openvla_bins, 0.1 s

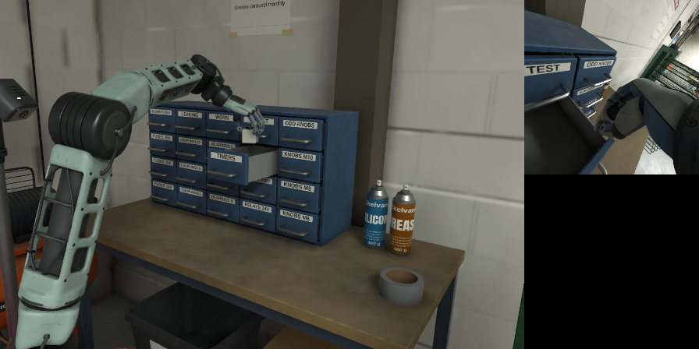R -32 -125 1207, 20 85 49, 97 -10 -23, 35, tips 13 14 105, 18 62 106, 3 62 105, -10 63 102, -23 57 92. Camera 1363, 2 -97 -22

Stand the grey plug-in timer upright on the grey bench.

136 134 112 128 133 129 64 128 128 128 128 128 128 128 128 128 128 128 128 128 128 128
